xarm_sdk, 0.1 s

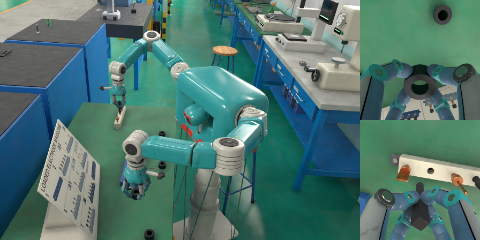R 322 -457 122, 0 2 -100, -90 -43 -1, 6, tips 0 -10 121, 10 0 121, 0 10 121, -9 0 121. L 512 238 155, 0 -1 -100, 0 100 -1, 29, tips 0 21 123, 21 0 122, 0 -22 123, -22 0 123. Base. Camera 820 982 936, -46 -73 -51, -87 50 7
right.set_servo_cartesian([322.3, -456.9, 122.0, -179.5, 0.9, -64.8])
right.set_gripper_position(40)
right.move_thumb(0.0, -9.7, 121.1)
right.move_index(9.9, 0.0, 120.8)
right.move_middle(0.0, 9.6, 121.1)
right.move_ring(-9.5, 0.0, 120.5)
left.set_servo_cartesian([512.4, 238.4, 154.7, -179.5, 0.0, -179.7])
left.set_gripper_position(196)
left.move_thumb(0.0, 20.6, 122.9)
left.move_index(21.0, 0.0, 122.2)
left.move_middle(0.0, -22.0, 122.8)
left.move_ring(-21.6, 0.0, 123.0)
base.move(0.0, 0.0, 0.0)

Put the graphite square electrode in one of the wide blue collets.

right.set_servo_cartesian([322.8, -401.6, 135.7, -180.0, 0.7, -75.8])
right.set_gripper_position(0)
right.move_thumb(0.0, 15.3, 102.2)
right.move_index(-23.1, 0.0, 91.8)
right.move_middle(0.0, -24.4, 92.1)
right.move_ring(23.5, 0.0, 91.5)
left.set_servo_cartesian([512.7, 238.5, 154.7, -179.5, 0.0, -179.7])
left.set_gripper_position(97)
left.move_thumb(-1.0, 2.5, 113.8)
left.move_index(-3.1, -1.0, 108.2)
left.move_middle(-4.0, 5.0, 107.9)
left.move_ring(6.3, -1.0, 107.0)
